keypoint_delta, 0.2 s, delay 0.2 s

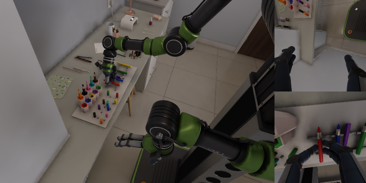R -78 746 725, 11 99 3, 32 -7 95, 7, tips 0 -12 145, 12 12 146, -12 12 146. L 60 579 235, -45 88 15, 84 47 -27, 126, tips 0 75 145, 12 -74 147, -12 -74 147. Base. Camera 785, 8 75 66, 99 -11 0

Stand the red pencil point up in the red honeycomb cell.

R531431442414491525408494511t500509496i500493497m500491497 L500500500 B500500500
